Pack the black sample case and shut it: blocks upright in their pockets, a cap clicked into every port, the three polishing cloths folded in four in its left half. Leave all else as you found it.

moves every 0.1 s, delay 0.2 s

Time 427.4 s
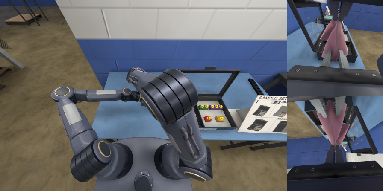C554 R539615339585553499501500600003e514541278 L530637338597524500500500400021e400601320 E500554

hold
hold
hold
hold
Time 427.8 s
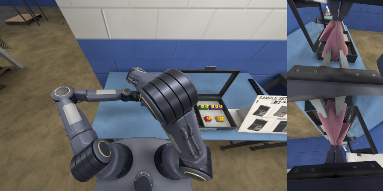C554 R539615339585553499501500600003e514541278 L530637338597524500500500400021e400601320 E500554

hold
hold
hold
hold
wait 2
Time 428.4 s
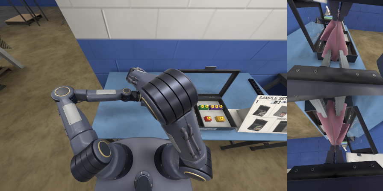C554 R539615339585553499501500600003e514541278 L530637338597524500500500400021e400601320 E500554

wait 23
L501500499500500500520
hold
hold
hold
hold
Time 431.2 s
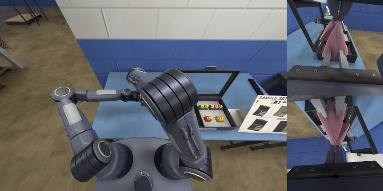C554 R539615339585553499501500600003e514541278 L530637338597524500500500400034e400601320 E500554

hold
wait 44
L501499498501500500520
hold
L501500499500500500500
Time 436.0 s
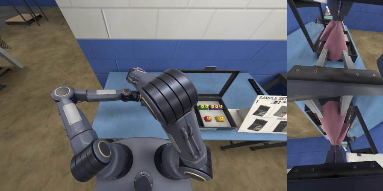C554 R539615339585553499501500600003e514541278 L530637338597524500500500400041e400602320 E500554

hold
L501499499500500500515
hold
hold
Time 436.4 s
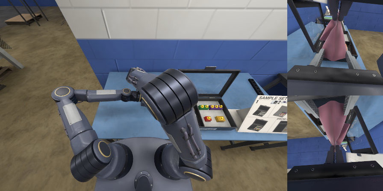C554 R539615339585553499501500600003e514541278 L530637338597524500500500400067e400602320 E500554

L500500499
hold
hold
hold
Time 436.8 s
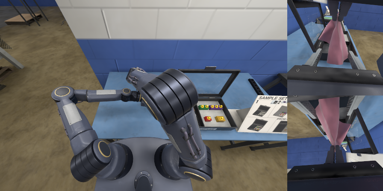C554 R539615339585553499501500600003e514541278 L530637338597524500500500400076e400602320 E500554

hold
hold
hold
hold
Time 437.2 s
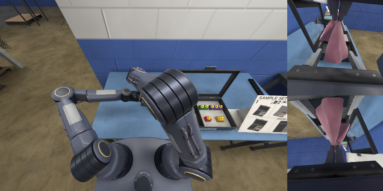C554 R539615339585553499501500600003e514541278 L530637338597524500500500400076e400602320 E500554

hold
hold
hold
hold
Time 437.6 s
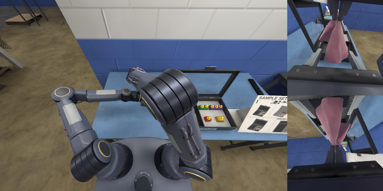C554 R539615339585553499501500600003e514541278 L530637338597524500500500400076e400602320 E500554

hold
hold
hold
hold
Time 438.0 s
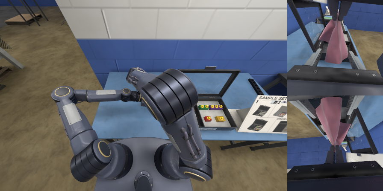C554 R539615339585553499501500600003e514541278 L530637338597524500500500400076e400602320 E500554

hold
hold
hold
hold
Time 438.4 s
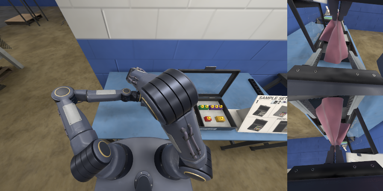C554 R539615339585553499501500600003e514541278 L530637338597524500500500400076e400602320 E500554

L501499499500500500493
hold
hold
hold
hold
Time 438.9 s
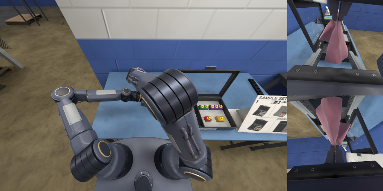C554 R539615339585553499501500600003e514541278 L530637338597524500500500400074e400602320 E500554

hold
L501500499500500500491
hold
hold
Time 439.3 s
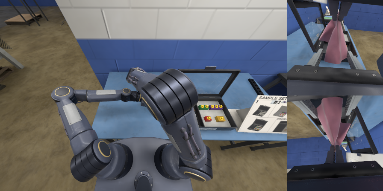C554 R539615339585553499501500600003e514541278 L530637338597524500500500400060e400602320 E500554

hold
L501499499500500500493
hold
hold
hold
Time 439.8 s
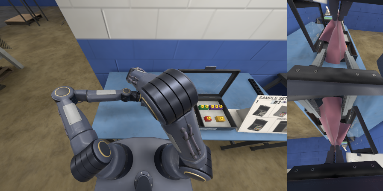C554 R539615339585553499501500600003e514541278 L530637338597524500500500400053e400602320 E500554

hold
hold
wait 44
L501500499500500501490
L501500499500500501490
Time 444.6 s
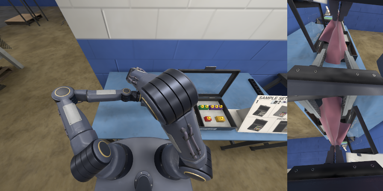C554 R539615339585553499501500600003e514541278 L530637338597524500500500400053e400602320 E500554

L501499499500500500490
hold
hold
hold
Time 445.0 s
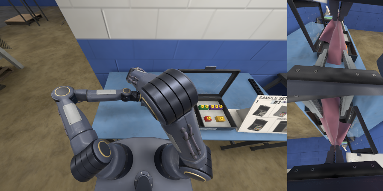C554 R539615339585553499501500600003e514541278 L530637338597524499500500400043e401601320 E500554

L501500499500500500492
hold
hold
hold
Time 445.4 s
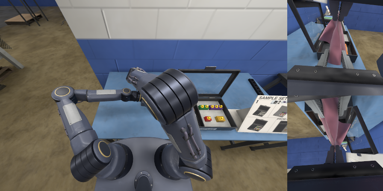C554 R539615339585553499501500600003e514541278 L530637338597524499500500400035e401602320 E500554

L500499498501500500492
hold
hold
hold
L501500500500500500492
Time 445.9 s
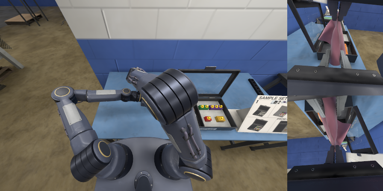C554 R539615339585553499501500600003e514541278 L530637338597524500499500400027e400602319 E500554

hold
hold
hold
L501499498500500500492
hold
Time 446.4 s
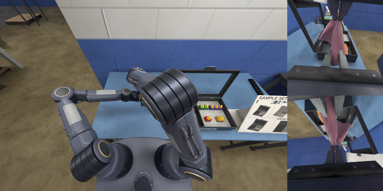C554 R539615339585553499501500600003e514541278 L530637338597524500500500400019e400602320 E500554

hold
hold
L501500499500500500496
hold
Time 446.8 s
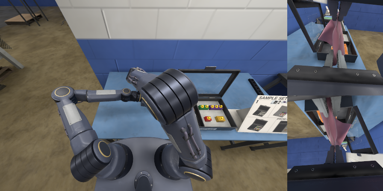C554 R539615339585553499501500600003e514541278 L530637338597524500500500400011e400602320 E500554

hold
hold
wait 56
R503500499501500501500 L501499499500500502500
R506500499501500504500 L502498499500500505500
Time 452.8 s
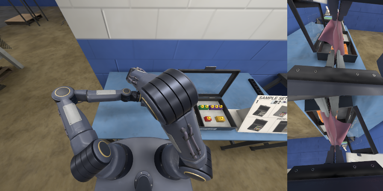C554 R539615339585553499501500600003e514541278 L530637338597524500500500400004e400602320 E500554

R509501498500500508500 L504498499500500508500
R513502498500500511500 L506498499500500511500
R516502499500499513500 L506497499500500514500
R517503499500499515500 L507496498500500516500
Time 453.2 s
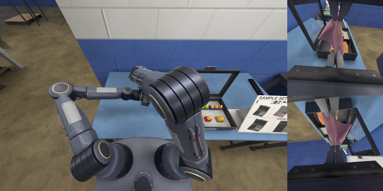C554 R543616339579562499501500600003e521538277 L531636338594534499499500400004e405589320 E500554

R518503499500500517500 L507495498500500517500
R518504498500500517500 L507495499501500517500
R518504499501500517500 L508495500501500517500
R518504499501500517500 L509495500500500517500
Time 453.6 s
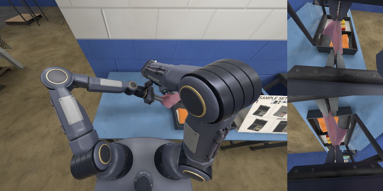C554 R551618338559581500501500600003e537532275 L534634338581559500499500400004e421563315 E500554

R519505499500500516500 L511495500500500516500
R520505499501499515500 L513495499501500515500
R522506500502499514500 L515496499502499515500
R523506500502499514500 L518496500502499514500
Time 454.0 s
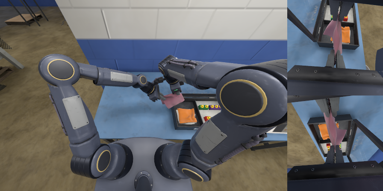C554 R558620339541591500500499600003e552530271 L538633338568574500499500400004e440548307 E500554

R523506500502499513500 L519497500502500513500
R523506500502499513500 L519497500502500514500
R522506500502499513500 L519497500503499513500
R523507500502499513500 L520496500503499513500
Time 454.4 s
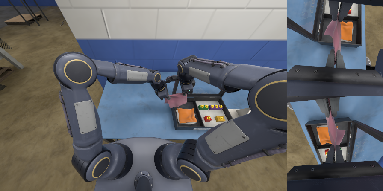C554 R569623339519598504500496600003e565530268 L547631339549587503500503400004e458543301 E500554

R522506500502499512500 L519497500503499512500
R521506500503500511500 L519498500503499512500
R521506501504500510500 L520498501503499511500
R521506502504499509500 L520499502504499509500
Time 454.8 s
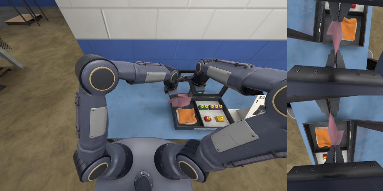C554 R578626340503600507500493600003e571531266 L555631339534594507500507400004e474544298 E500554

R520506503504499508500 L519500502504500508500
R519506503505500507500 L518500502505500507500
R517505502505500505500 L516501503505499505500
R514503501504499504500 L514500502504500504500
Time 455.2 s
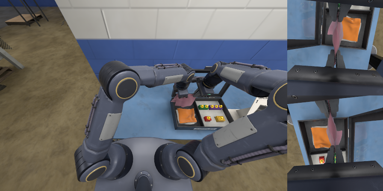C554 R587629341490599513500487599003e574532268 L564631341521597513500513401004e487549295 E500554

R509502501503499503500 L510500501503500503500
R505501501502500502500 L506500500502500502500
R502500500 L502499499501500501500
hold
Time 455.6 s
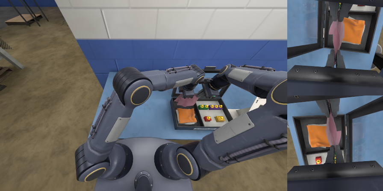C554 R592631342485597517501483598003e575533270 L569631342516597517499517402004e493552294 E500554

hold
hold
hold
R498499498 L498499499
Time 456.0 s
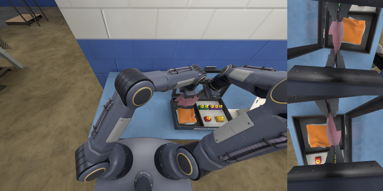C554 R592631342485597518501482598003e575533270 L569631342516597517499517402004e494553294 E500554

R497499498
hold
hold
hold
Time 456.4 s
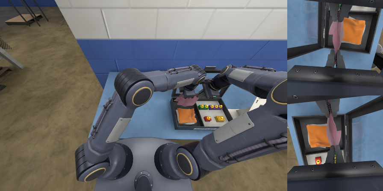C554 R592631342485597518501482598003e575533269 L569631342516597517499517402004e494552294 E500554

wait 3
R500500500 L500500500501500500500
R502501501501500500500 L502501501502500500500
R505502502503500500500 L505503502503500500500
R508504503505500500500 L508504503504500500500
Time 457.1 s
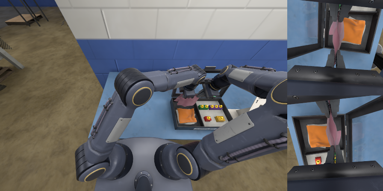C554 R592631342485597518501482598003e575533270 L569631342516597518499518402004e494553294 E500554

R511505504506500500500 L511505504505500500500
R512506505506500500500 L512506505506500500500
R511507506506500500500 L511508506506500499500
R510508506506500499500 L509509506506500499500
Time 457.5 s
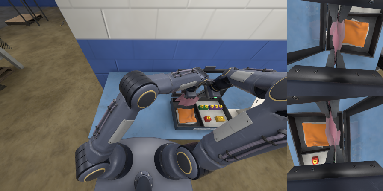C554 R596633344484596524501476597003e576534272 L573634344515596524499524403004e499556293 E500554

R507510506505500499500e500504512 L506510506505500500500
R503511506504500500500 L504511506504500500500
R500513507503500500500 L501513507503500500500
R500514507503500500500 L499513507503500500500
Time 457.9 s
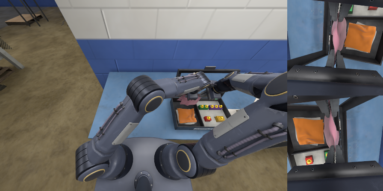C554 R600638347485594531501468595003e576535276 L577638347516594531499532405004e503559292 E500554

R499514507503500500500 L499514508
R499513507 L499514507502500499500
R499513506502500500500 L499514507503500499500
R499512505503500500500 L499512506
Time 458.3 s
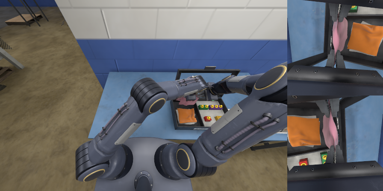C554 R601644351485592535501465594003e578538282 L578644351516593534499535406004e505562293 E500554

R499511504 L499512503502500500500
R499511503 L498511503
R499511502501500499500 L499510502
R499509502 L499510502501500500500
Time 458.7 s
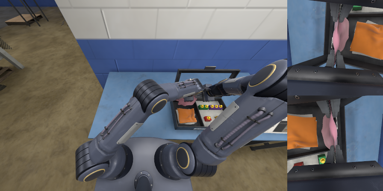C554 R601650354484592537501463593003e580540286 L578650353516591537500538407004e507565294 E500554

R499509501501500500500 L499511501
R499509501 L499510500
R499509500 L499508500
R499508498501500500500 L499508498
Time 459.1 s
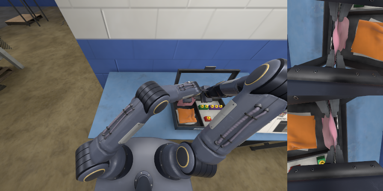C554 R601655355485591538501462592003e582542289 L578655354516591538499539408004e508567295 E500554

R499507495 L499507495
R499505493 L499505492
R498504491 L499504490
R499503489e507500494 L498503489
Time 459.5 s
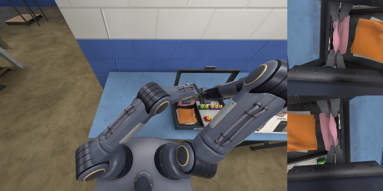C554 R601658354485591539501461592003e583544289 L578659353516591538500539408004e509568294 E500554

R499503488500500499500e508500493 L499503489
R499504488e507500494 L499504489500500499500
R499504489500500499500e506501495 L499506489
R499504489499500499500e505501496 L499506489500500499500
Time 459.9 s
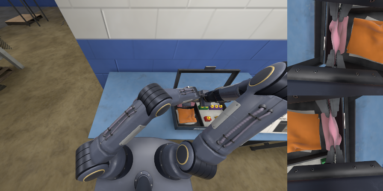C554 R600661349485591538501461592003e586543287 L578661349516591538500539408004e510567292 E500554

R499502493 L499504492
hold
hold
hold
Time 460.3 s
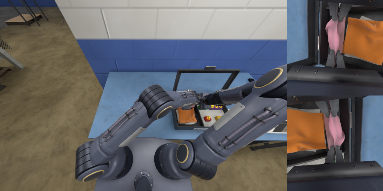C554 R601662346486592538500462592003e587543286 L577663346517591538500539408004e511567290 E500554

R499502495500500499500 L499502495499500499500
R499505490500500498500 L499505490499500498500
R499506489500500498500e507502495 L499507489
R499506489e508502495 L499508489500500499500
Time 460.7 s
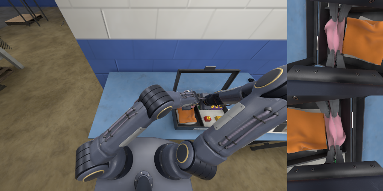C554 R600664344487592537500462593003e588543285 L577665344519591537501538407004e511566290 E500554

R499506489499500499500e507502497 L499509489499500498500
R499506490499500498500e506502498 L499508490
R499507490499500498500e507503498 L499508490499500498500
R499507490 L499508489
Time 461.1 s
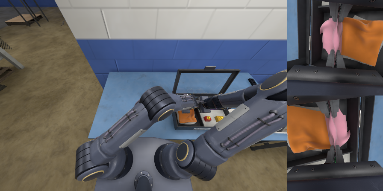C554 R600667340489593536499463593003e591544283 L577668340520591536501537407004e512566288 E500554

R499507490500500498500 L499508490499500499500
R499506490499500498500 L498508490499500498500
R499505491499500498500 L499507491
R498506491499500498500e506503497 L499507491499500498500
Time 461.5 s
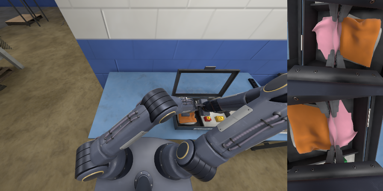C554 R600670336491593535499464593003e593545283 L577672336522591535502535407004e513567287 E500554

R499505492499500498500 L499506492499501498500
R499503493 L499504493
R499502495500500499500 L499502495500500499500
R499501496500500499500 L499502496
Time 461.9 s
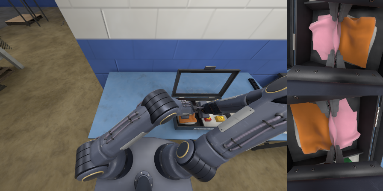C554 R600672333494594534498466594003e594546282 L577675333525591534502534406004e513567286 E500554

R499500498 L499501498500500499500
hold
hold
hold
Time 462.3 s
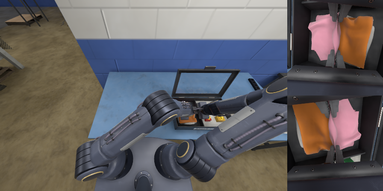C554 R600673333494594534497466594003e595546282 L577676332526591534503534406005e514567285 E500554

R499498499500500500515 L499498499500500500518
Re504501497
hold
hold
R499498499 L499498498
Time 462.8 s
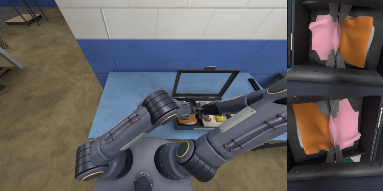C554 R600673332494594534498466594017e596546281 L577676332526591534503534406004e514567285 E500554

R499497498 L499497498
R499496497 L499497497
R499497497 L499497497
R499497497 L499497497
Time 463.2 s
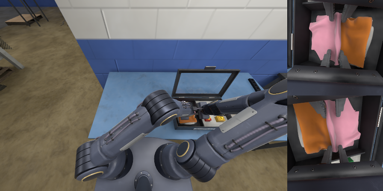C554 R600672332494594534497466594018e595546280 L577675332526591534503534406023e514566285 E500554

R499497496e502500495 L499497496499500500500
R499497494499500500500e502499495 L499497494
R499498492e500498496 L499497492499500501500
R499497491498500501500 L499496491498500501500
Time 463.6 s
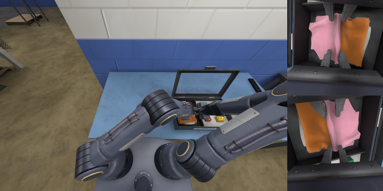C554 R600671331494594533497467594018e595545278 L577674330525591533503533406023e513565285 E500554

R499497490497500501500 L500496490498500501500
R499496490497500501500 L499496490497500501500
R499496489497500501500 L499495489497501501500
R499496489497501501500 L499495489497501501500
